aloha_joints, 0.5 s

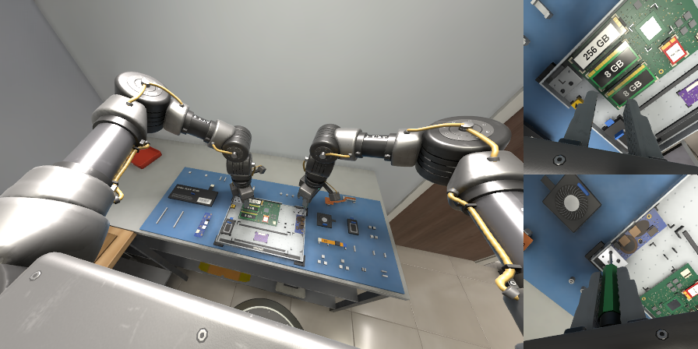R joints 92 5 -111 83 -69 4 107, 535 -62 119, 0 0 -100, -88 47 0, 16. L joints 96 21 -124 103 -58 -1 -64, 493 180 98, 0 0 -100, -81 -59 0, 30. Torso joints 799. Base. Head 14 48. Camera 127 19 693, 65 16 -74, 24 -97 0
[1.684, 0.362, -2.164, 1.801, -1.006, -0.014, -1.113, 0.27, 1.601, 0.090, -1.944, 1.452, -1.207, 0.073, 1.860, 0.14, 0.799, 0.000, 0.000, 0.000, 0.243, 0.836]

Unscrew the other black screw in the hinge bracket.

[1.679, 0.361, -2.165, 1.795, -1.003, -0.016, -1.116, 0.27, 1.596, 0.086, -1.964, 1.445, -1.185, 0.074, 1.864, 0.00, 0.802, 0.000, 0.000, 0.000, 0.241, 0.836]
